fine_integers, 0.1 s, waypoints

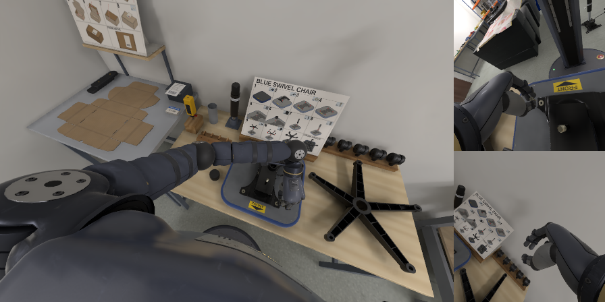R 510 -385 533, 32 11 -94, 88 32 34, 17, tips 15 31 124, 23 62 125, 6 63 125, -10 40 66, -21 39 60. L 351 -117 115, 0 0 -100, 91 41 0, 4, tips 15 -37 124, 24 -57 126, 7 -56 125, -10 -40 63, -21 -39 57. Base. Head 21 57. Camera 116 24 728, 51 20 -84, 36 -93 0
50966,-38547,53254,16720,23814,4185,1658,1488,3105,12423,2343,6232,12511,638,6295,12526,-977,4007,6615,-2148,3907,5972,35141,-11715,11481,-17021,-26375,14,415,1514,-3728,12420,2387,-5660,12565,668,-5625,12503,-975,-4037,6285,-2132,-3939,5677,0,0,0,3649,9903

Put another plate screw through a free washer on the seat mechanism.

50988,-38453,53263,16728,23829,4165,1684,1505,3183,12427,2342,6209,12513,636,6255,12531,-978,4005,6624,-2127,3909,5979,35071,-11847,11208,-17040,-26408,84,0,1530,-3984,12363,2358,-5500,12487,603,-5373,12422,-982,-4051,6270,-2087,-3934,5718,0,1,2,3621,9894
